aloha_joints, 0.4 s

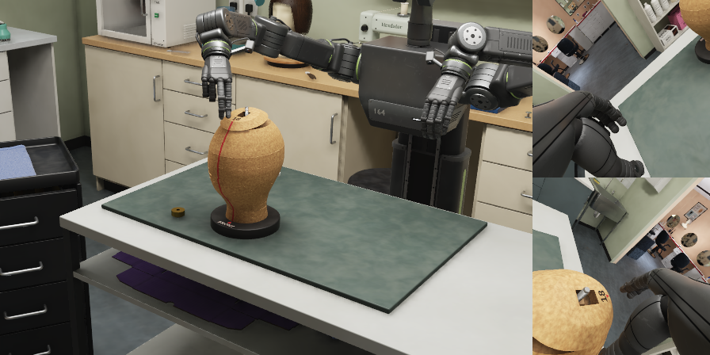R joints 112 20 -103 38 126 -62 -28, 711 -138 1145, 10 9 -99, 73 67 13, 81, tips 13 -11 103, 20 88 105, 5 89 105, -8 33 55, -18 33 50. L joints 142 63 -118 121 -91 74 -123, 471 244 1123, 0 -1 -100, -100 -1 0, 45, tips 13 -10 104, 18 -68 105, 3 -68 106, -11 -69 102, -23 -70 91. Torso joints 675. Base. Camera 1912 843 1591, -76 -54 -36, -59 81 2
[2.487, 1.105, -2.056, 2.111, -1.592, 1.299, -2.154, 0.56, 0.013, -0.010, 0.104, 0.018, -0.068, 0.105, 0.003, -0.068, 0.106, -0.011, -0.069, 0.102, -0.023, -0.070, 0.091, 1.947, 0.349, -1.799, 0.668, 2.202, -1.079, -0.481, 1.00, 0.013, -0.011, 0.103, 0.020, 0.088, 0.105, 0.005, 0.089, 0.105, -0.008, 0.033, 0.055, -0.018, 0.033, 0.050, 0.675, 0.000, 0.000, 0.000]

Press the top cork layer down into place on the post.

[2.487, 1.106, -2.056, 2.112, -1.593, 1.299, -2.154, 0.56, 0.013, -0.010, 0.104, 0.018, -0.069, 0.105, 0.003, -0.069, 0.105, -0.010, -0.068, 0.102, -0.023, -0.071, 0.091, 1.941, 0.361, -1.801, 0.696, 2.195, -1.062, -0.471, 0.99, 0.013, -0.011, 0.103, 0.020, 0.089, 0.105, 0.005, 0.090, 0.105, -0.009, 0.033, 0.055, -0.018, 0.032, 0.050, 0.675, 0.000, 0.000, 0.000]
